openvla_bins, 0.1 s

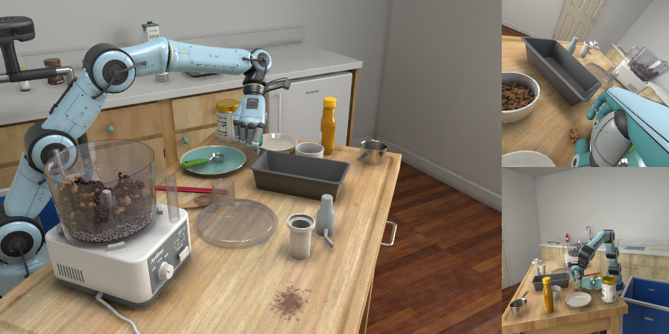R 19 -49 1321, 1 90 45, -14 44 -89, 26, tips 20 25 128, 20 86 129, 7 52 89, -12 48 79, -26 46 71. Camera 592, -1 -89 -45

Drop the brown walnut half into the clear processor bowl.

128 135 131 128 131 129 59 128 128 128 128 128 128 128 128 128 128 128 128 128 128 128
